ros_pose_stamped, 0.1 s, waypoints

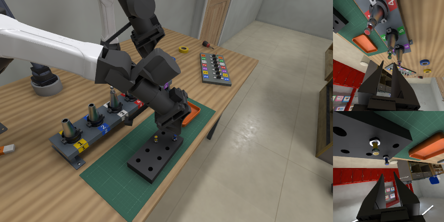R 566 55 80, 62 43 -66, -57 82 0, 26. L 350 191 180, 32 35 -88, -74 67 0, 26. Camera 686 -269 472, -32 65 -69, 85 52 9
right_pose: {position: {x: 0.5665, y: 0.0550, z: 0.0802}, orientation: {x: -0.273, y: 0.870, z: 0.122, w: 0.393}}
right_gripper: {position: 0.0265}
left_pose: {position: {x: 0.3505, y: 0.1914, z: 0.1796}, orientation: {x: -0.392, y: 0.887, z: 0.098, w: 0.225}}
left_gripper: {position: 0.0255}

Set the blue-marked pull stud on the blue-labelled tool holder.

right_pose: {position: {x: 0.5669, y: 0.0543, z: 0.0518}, orientation: {x: -0.271, y: 0.872, z: 0.123, w: 0.390}}
left_pose: {position: {x: 0.3505, y: 0.1914, z: 0.1796}, orientation: {x: -0.393, y: 0.886, z: 0.092, w: 0.229}}
